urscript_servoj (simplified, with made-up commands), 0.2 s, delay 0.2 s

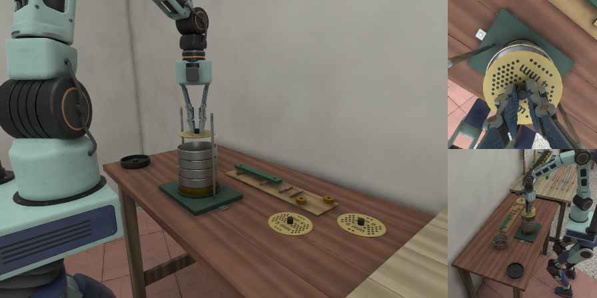R joints -46 10 -30 116 6 56 -37, 405 123 218, 0 0 -100, 76 -65 0, 13. Torso joints 320. Base. Camera -24 -561 373, 59 76 -27, 79 -62 -2
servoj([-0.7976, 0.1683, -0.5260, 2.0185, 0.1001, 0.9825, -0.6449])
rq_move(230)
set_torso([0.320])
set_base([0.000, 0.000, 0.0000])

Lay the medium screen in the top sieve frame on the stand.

servoj([-0.8048, 0.1971, -0.5383, 2.0529, 0.1255, 0.9201, -0.6678])
rq_move(255)
